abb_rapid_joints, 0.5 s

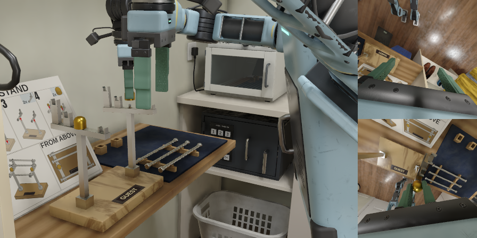R joints 102 32 -80 96 93 -100 -133, 467 -140 252, -3 2 -100, 31 -95 -2, 25. L joints 140 51 -106 127 -62 88 -108, 321 206 334, 0 0 -100, 0 100 0, 110. Torso joints 504. Base. Camera 181 787 462, 16 -95 -28, -98 -17 2
T_ROB_R: MoveAbsJ [101.6,31.8,-80.1,96.0,93.5,-100.0,-133.3], vmax, fine, tool0;
T_ROB_R: g_MoveTo 24.9;
T_ROB_L: MoveAbsJ [140.0,50.6,-105.5,126.8,-61.5,88.2,-107.6], vmax, fine, tool0;
T_ROB_L: g_MoveTo 110.0;
Set_torso [503.7];
Set_base [0.0,0.0,0.0];

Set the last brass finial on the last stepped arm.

T_ROB_R: MoveAbsJ [99.9,32.1,-80.7,96.5,92.0,-98.6,-133.3], vmax, fine, tool0;
T_ROB_R: g_MoveTo 0.0;
